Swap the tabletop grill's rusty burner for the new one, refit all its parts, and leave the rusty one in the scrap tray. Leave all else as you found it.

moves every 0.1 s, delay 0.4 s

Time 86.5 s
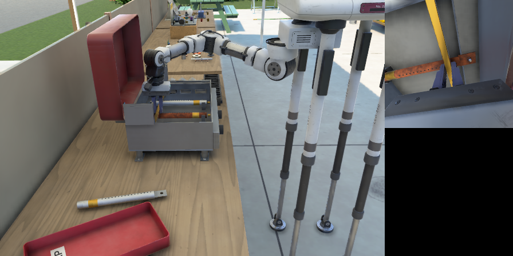C527 R459643571500600500400500504013e516584642

R548476504
R545481511
R538487527
R532492542
R525497554
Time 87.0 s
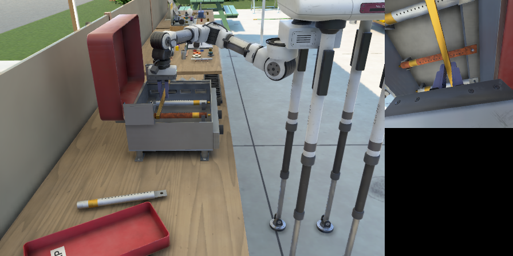C527 R472624570499600500400499504013e523573647

R520499558
R517501560
R517501560
R517501560
R517500559e553503523
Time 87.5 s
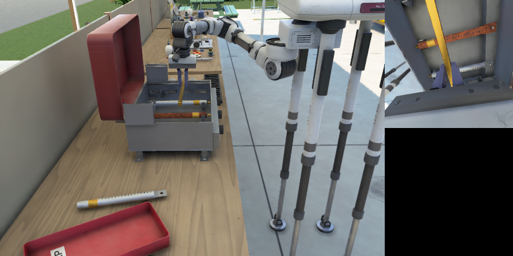C527 R489619588500600500400500504013e542574664

R517500558e555495517
R517500558e553498514
R517501558e548505511
R516501559e549497506
R517500559e546496503
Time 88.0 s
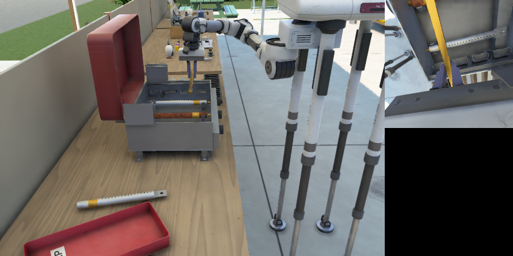C527 R497620614500600499400500504013e562578675

R517499558501500500500e540501502
R517500558e535505501
R516501558e534495497
R517500558e531492495
R517500558
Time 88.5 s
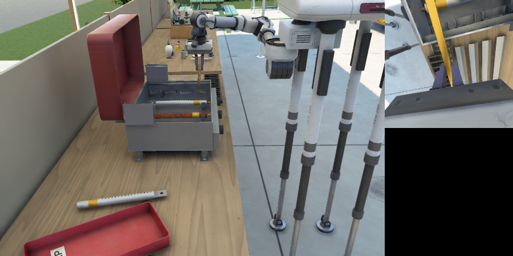C527 R506620644500600499400500504013e588577680

R517502558
R516506557
R515516551
R512527544
R509541532
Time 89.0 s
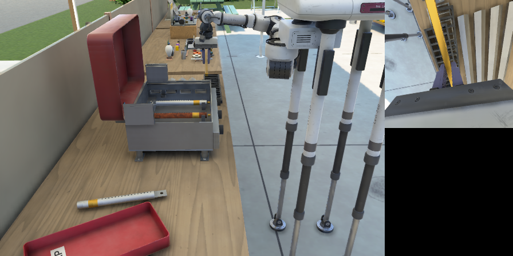C527 R515620673500600499400500504013e604577678

R505551521
R502557510
R501558504
R500552500
R500542500
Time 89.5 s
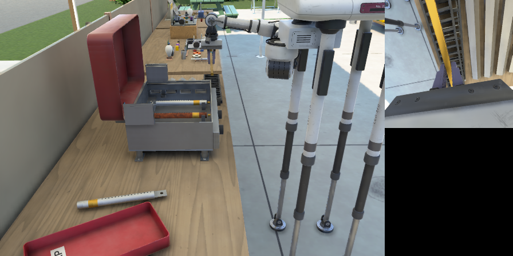C527 R522631696500600499400500504013e610586679

R500528499
R500517500500500500516
R500508500
hold
hold
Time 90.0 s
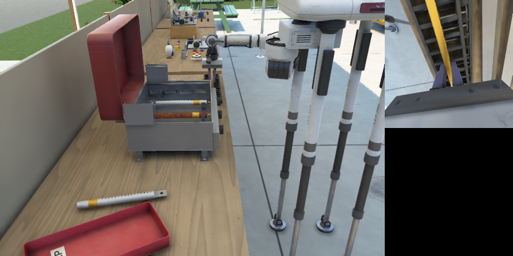C527 R523657699500600500400500504013e612599680

hold
hold
R499486499
R498472495500501500500
R493463483500506500500
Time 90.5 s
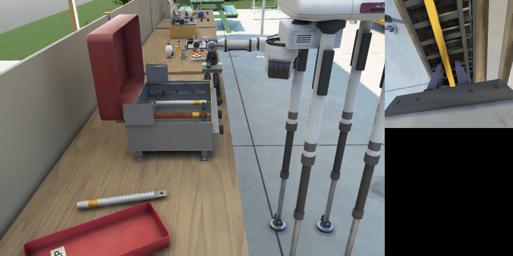C527 R523662699500600500400500504029e612601680

R488464470500511500500
R482468459500515500500
R480472453500517500514
R479475450500518500500
R478475449499518500500
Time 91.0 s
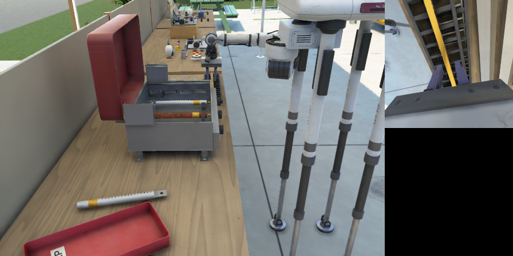C527 R520650693500600500401500511029e610594680

R478476449499518500500
R479476449499519500500
R479476449500519500500
R479476449500518500500
R478478449499518500500
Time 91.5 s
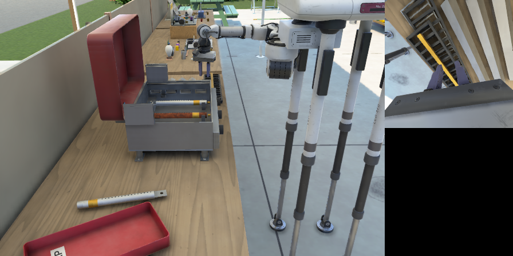C527 R510637671500600500407500538029e602586681

R478480449499518501500
R478485447499518501500
R478491446499518500500e456492489
R477500446499518500500e452503490
R476507446500518500500e452502487
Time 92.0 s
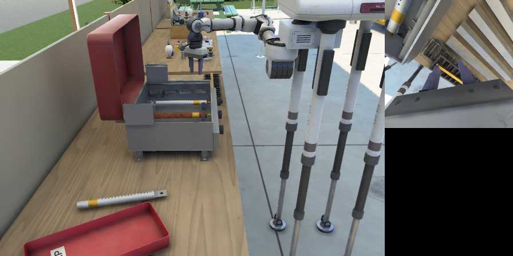C527 R498625643500600500426500567043e582572678

R477512446500518500500e453498482
R477514447500518500500e451509482
R477516448499519501500e452513480
R477517447499519501500
R478517447499518500500
